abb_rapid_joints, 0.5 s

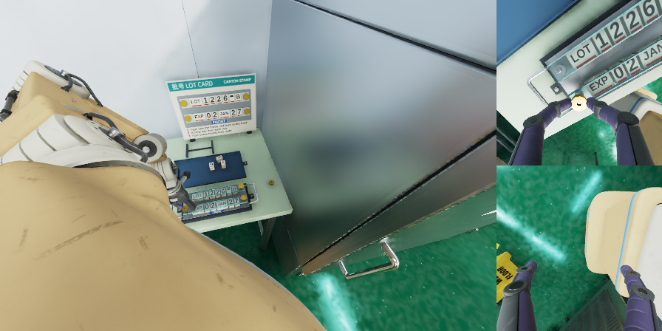R joints 9 21 -124 46 4 -23 30, -3 -303 597, 0 0 -100, 0 100 0, 126, tips 0 -74 146, 0 74 147. L joints 20 91 -77 133 -41 -34 -129, 108 428 914, 0 0 -100, 43 -90 0, 20, tips 0 18 146, 0 -18 146. Torso joints 655. Base. Head 43 50. Camera 68 55 1519, 46 44 -77, 68 -73 0
T_ROB_R: MoveAbsJ [9.2,21.4,-124.0,45.9,4.3,-23.0,29.7], vmax, fine, tool0;
T_ROB_R: g_MoveTo 126.1;
T_ROB_R: Set_thumb [0.0,-74.5,146.1];
T_ROB_R: Set_index [0.0,73.7,146.7];
T_ROB_L: MoveAbsJ [19.8,90.8,-76.8,132.7,-41.1,-34.3,-128.6], vmax, fine, tool0;
T_ROB_L: g_MoveTo 19.8;
T_ROB_L: Set_thumb [0.0,18.3,145.6];
T_ROB_L: Set_index [0.0,-18.1,146.3];
Set_torso [654.7];
Set_base [0.0,0.0,0.0];
Set_head [43.2,50.4];

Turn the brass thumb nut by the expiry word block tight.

T_ROB_R: MoveAbsJ [9.2,21.4,-124.0,46.0,4.3,-23.1,29.7], vmax, fine, tool0;
T_ROB_R: Set_thumb [0.0,-74.4,146.1];
T_ROB_R: Set_index [0.0,73.6,146.8];
T_ROB_L: MoveAbsJ [18.5,90.8,-75.5,132.5,-40.9,-34.1,-147.2], vmax, fine, tool0;
T_ROB_L: g_MoveTo 27.3;
T_ROB_L: Set_thumb [0.0,22.2,145.6];
T_ROB_L: Set_index [0.0,-21.9,146.7];
